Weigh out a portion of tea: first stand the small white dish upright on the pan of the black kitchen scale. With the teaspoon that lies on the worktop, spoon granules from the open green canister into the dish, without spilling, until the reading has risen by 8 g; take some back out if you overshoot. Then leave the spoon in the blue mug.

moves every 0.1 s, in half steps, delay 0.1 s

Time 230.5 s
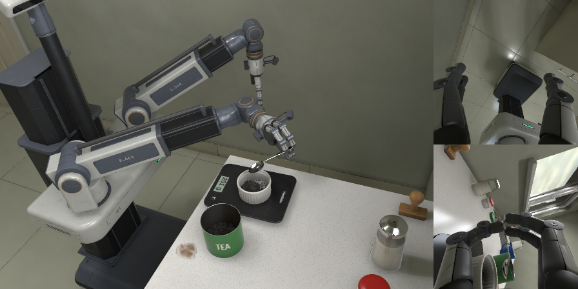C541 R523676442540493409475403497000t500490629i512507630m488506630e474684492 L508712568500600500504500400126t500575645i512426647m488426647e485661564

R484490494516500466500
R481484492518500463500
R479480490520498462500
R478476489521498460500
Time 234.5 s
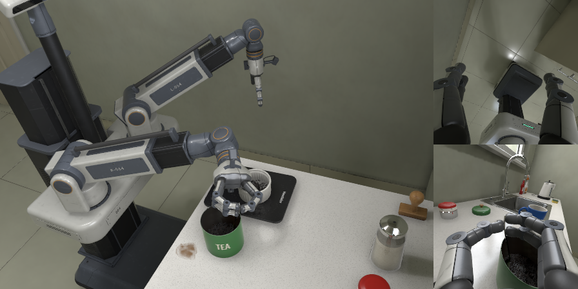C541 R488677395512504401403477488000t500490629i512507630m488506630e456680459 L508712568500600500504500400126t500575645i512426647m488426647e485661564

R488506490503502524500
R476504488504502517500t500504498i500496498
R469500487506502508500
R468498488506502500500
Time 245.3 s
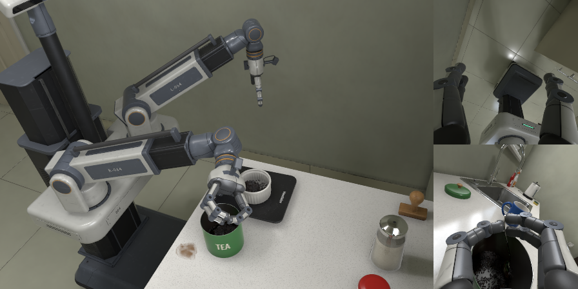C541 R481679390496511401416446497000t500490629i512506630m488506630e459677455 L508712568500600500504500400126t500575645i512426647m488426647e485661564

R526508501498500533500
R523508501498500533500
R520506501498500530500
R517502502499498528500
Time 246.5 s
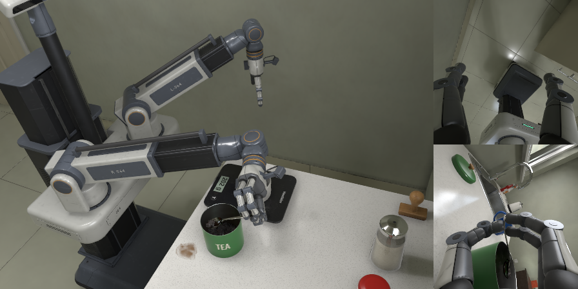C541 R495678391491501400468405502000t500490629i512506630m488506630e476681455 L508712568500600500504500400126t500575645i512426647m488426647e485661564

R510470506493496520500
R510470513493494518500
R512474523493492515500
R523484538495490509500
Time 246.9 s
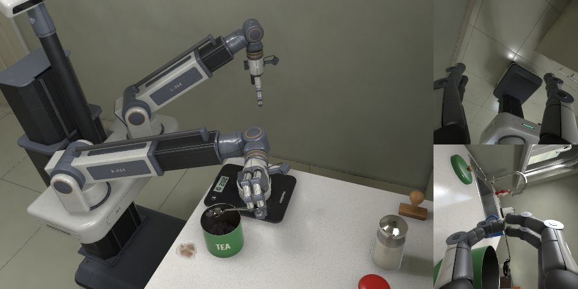C541 R498673393494495400483402506000t500490629i512506630m488506630e477679457 L508712568500600500504500400126t500575645i512426647m488426647e485661564

R531494553497490503500
R541500566500488500500
R545502573500488500500
R546502576500488500500
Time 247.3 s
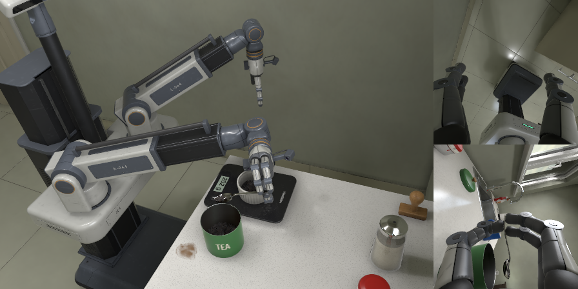C541 R505671404502493400486401506000t500490629i512506630m488506630e479679466 L508712568500600500504500400126t500575645i512426647m488426647e485661564

R546502576500486500500
R547502577500486500500
R546502576501488498500
R541504569500488497500
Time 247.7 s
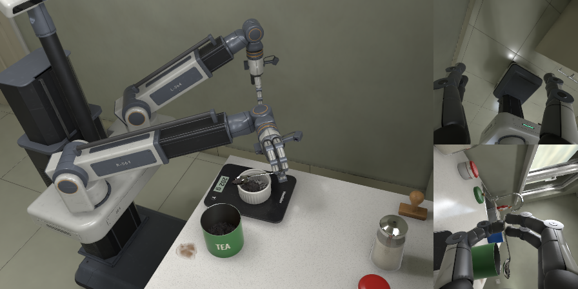C541 R516672420512493401486401505000t500490629i512506630m488506630e483680479 L508712568500600500504500400126t500575645i512426647m488426647e485661564

R534506558500490497500
R523510541501492493500
R512514526503496487500
R499516510504498480500
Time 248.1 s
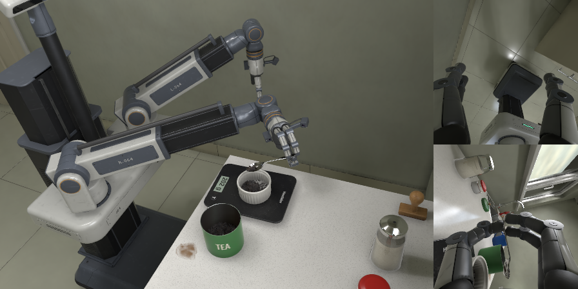C541 R524674433519493402483402504000t500490629i512506630m488506630e487682489 L508712568500600500504500400126t500575645i512426647m488426647e485661564

R493512502504498474500
R487500497506498468500
R484490497508500462500
R480484496511500459500
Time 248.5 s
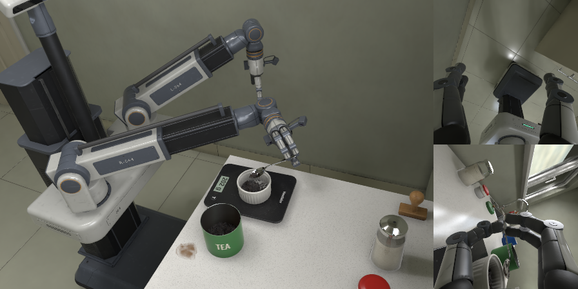C541 R523677434519493402464407500000t500490629i512506630m488506630e487684490 L508712568500600500504500400126t500575645i512426647m488426647e485661564

R478480495510498458500
R478476495511498457500
R477474493511500457500
R474472494511500457500
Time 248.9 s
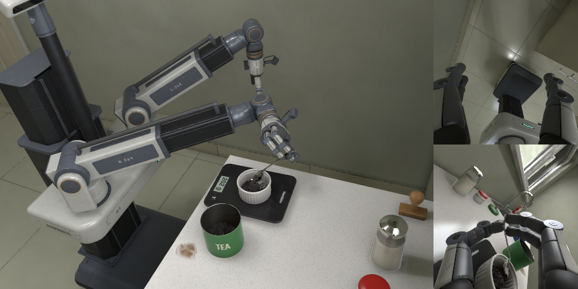C541 R519673434518494402437422493000t500490629i512506630m488506630e484680490 L508712568500600500504500400126t500575645i512426647m488426647e485661564

R471472494509500455500
R471478494510498458500
R474482494508498462500
R478486495508500470500
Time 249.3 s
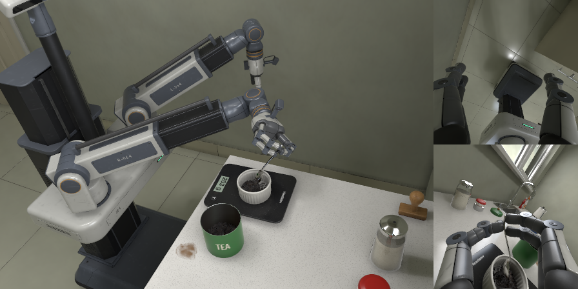C541 R514668432517496402416447488000t500490629i512506630m488506630e479675489 L508712568500600500504500400126t500575645i512426647m488426647e485661564

R484492497504500480500
R490496497502500491500
hold
R498496499
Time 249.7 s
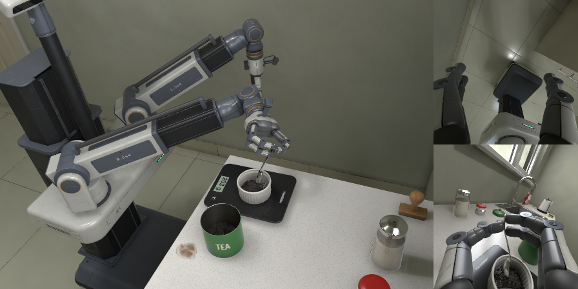C541 R511667432517497401409462486000t500490629i512506630m488506630e476674488 L508712568500600500504500400126t500575645i512426647m488426647e485661564

hold
hold
R496480499500498497500
R493460496501496496500
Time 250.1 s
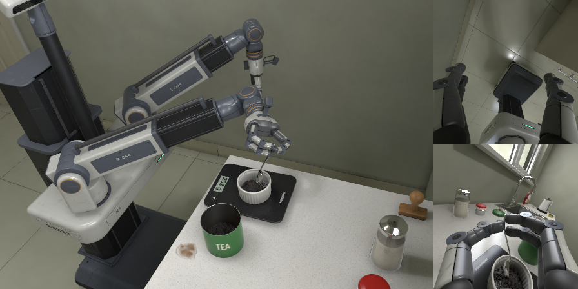C541 R511667431517497401409462486000t500490629i512506630m488506630e476673488 L508712568500600500504500400126t500575645i512426647m488426647e485661564

R489442491503494497500
R486432483501494498500
R479436469501494498500
R472450455501492498500
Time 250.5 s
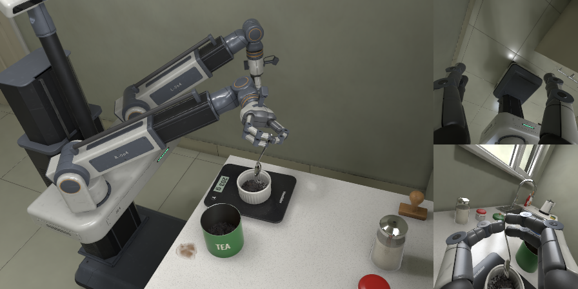C541 R509656429520498402409464482000t500490629i512506630m488506630e473664486 L508712568500600500504500400126t500575645i512426647m488426647e485661564

R460470436503492497500
R451484422503490497500
R446490412503490497500
R446492409501492498500
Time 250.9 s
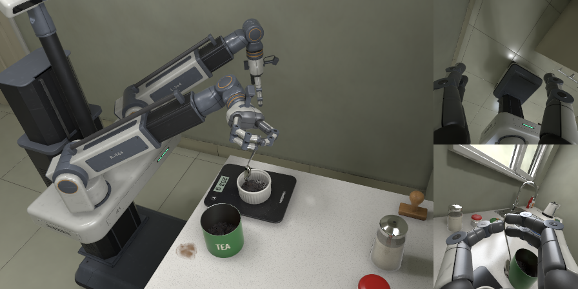C541 R502649417526500403409466475000t500490629i512506630m488506630e462658475 L508712568500600500504499400126t500575645i512426647m488426647e485661564

R448496413501492498500
R451500422503492497500
R463512439503494497500
R474528457503496497500
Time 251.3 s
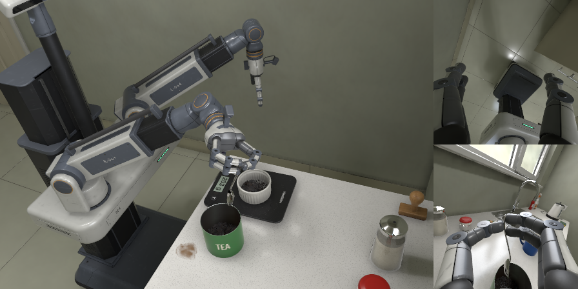C541 R491648398532501405410468469000t500490629i512506630m488506630e449658459 L508712568500600500504499400126t500575645i512426647m488426647e485661564

R487550475501498496500
R493568489501498496500
R497578497503500497500
R497580500504500495500
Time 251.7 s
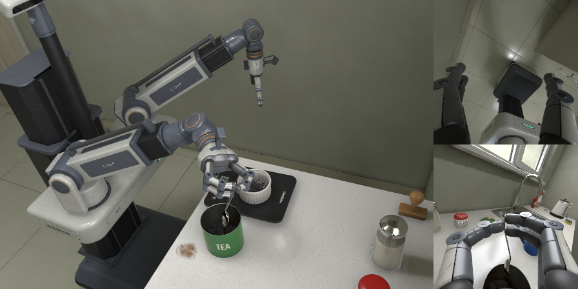C541 R488659392534501406410471467000t500490629i512506630m488506630e444667454 L508712568500600500504500400126t500575645i512426647m488426647e485661564

R499570502
R499556502
R502538501499500504500
R500524503499500510500
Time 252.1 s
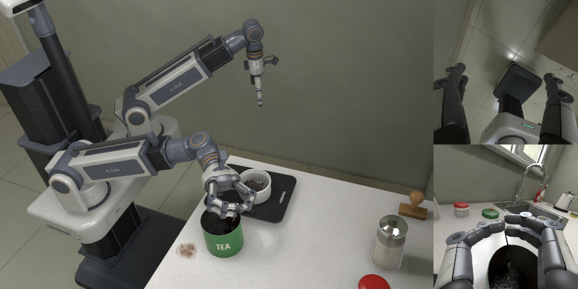C541 R488674392534501406410473467000t500490629i512506630m488506630e443679454 L508711568500600500504500400126t500575645i512426647m488426647e485661564

R497514503500502516500
R492508501500502521500
R481504497503502515500
R473500495506504505500
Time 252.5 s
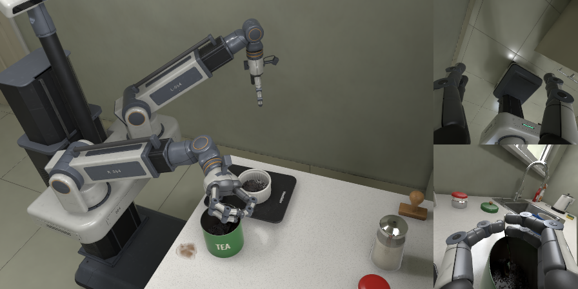C541 R487679392533504406413463468000t500490629i512506630m488506630e443681455 L508712568500600500504500400126t500575645i512426647m488426647e485661564

R470496492510504498500
R468494491510502495500
R470496492507502495500
R477496493505502497500
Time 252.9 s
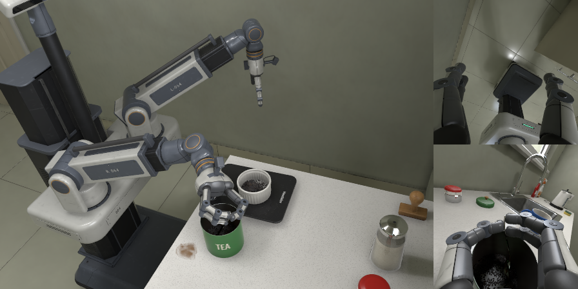C541 R481679391531510406413464467000t500490629i512506630m488506630e438679454 L508712568500600500504500400126t500575645i512426647m488426647e485661564

R487498497
hold
R497498500
hold
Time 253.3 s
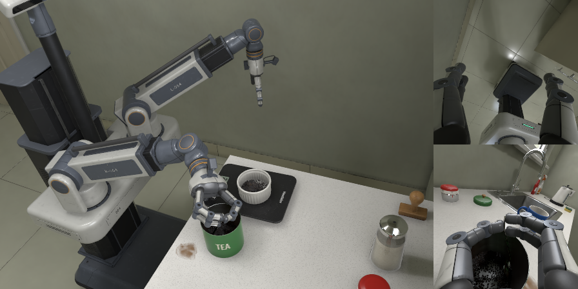C541 R478679390531512406412466467000t500490629i512506630m488506630e436678454 L508711568500600500504500400126t500575645i512426647m488426647e485661564

R498498499501500498500
hold
hold
hold
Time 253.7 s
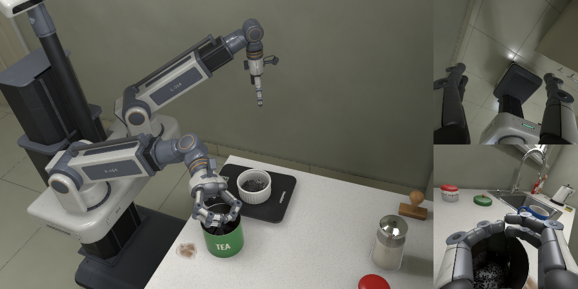C541 R478679390531512406412467467000t500490629i512506630m488506630e436678453 L508711568500600500504500400126t500575645i512426647m488426647e485661564

hold
hold
hold
hold
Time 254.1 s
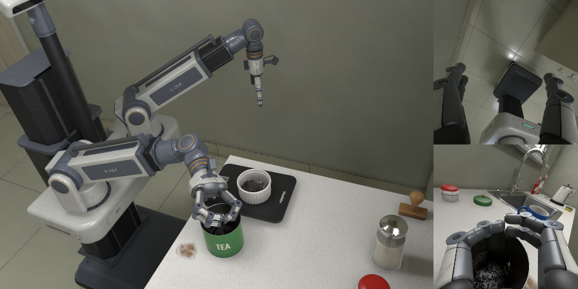C541 R478679390531512406412467467000t500490629i512506630m488506630e436678453 L508711568500600500504500400126t500575645i512426647m488426647e485661564

hold
hold
hold
hold
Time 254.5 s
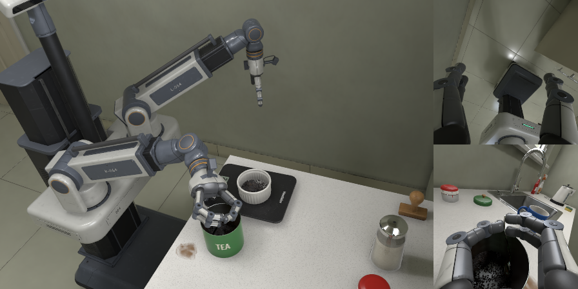C541 R478679390531512406412467467000t500490629i512506630m488506630e436678453 L508711568500600500504500400126t500575645i512426647m488426647e485661564

hold
hold
hold
hold
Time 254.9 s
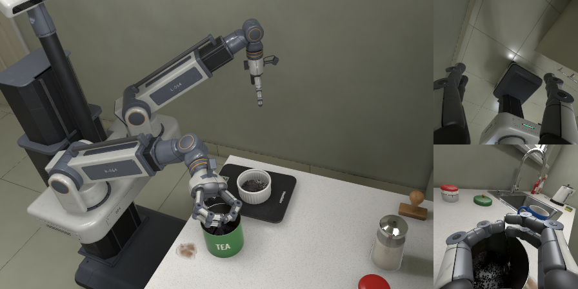C541 R478679390531512406412467467000t500490629i512506630m488506630e436678453 L508711568500600500504500400126t500575645i512426647m488426647e485661564

hold
hold
hold
hold
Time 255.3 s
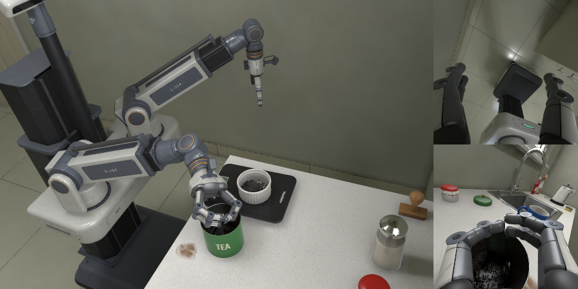C541 R478679390531512406412467467000t500490629i512506630m488506630e436678453 L508711568500600500504500400126t500575645i512426647m488426647e485661564

hold
hold
hold
hold
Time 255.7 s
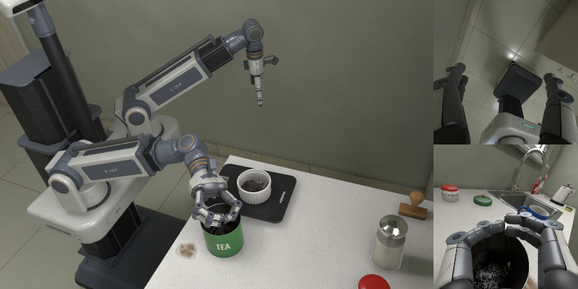C541 R478679390531512406412467467000t500490629i512506630m488506630e436678453 L508711568500600500504500400126t500575645i512426647m488426647e485661564

hold
hold
hold
hold
